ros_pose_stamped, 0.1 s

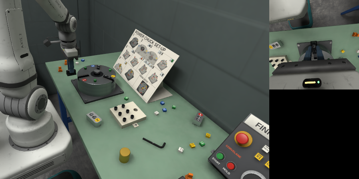R 298 220 1008, 0 1 -100, 8 100 1, 16. Base. Camera 29 -556 1474, 55 60 -58, 79 -61 12
pose: {position: {x: 0.2982, y: 0.2204, z: 1.0085}, orientation: {x: 0.042, y: 0.999, z: 0.003, w: 0.002}}
gripper: {position: 0.0158}
base: {forward: 0.0000, left: 0.0000, turn_left: 0.000}

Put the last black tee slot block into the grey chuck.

pose: {position: {x: 0.2983, y: 0.2205, z: 1.0043}, orientation: {x: 0.042, y: 0.999, z: 0.002, w: 0.002}}
gripper: {position: 0.0000}
base: {forward: -0.0001, left: 0.0000, turn_left: 0.000}
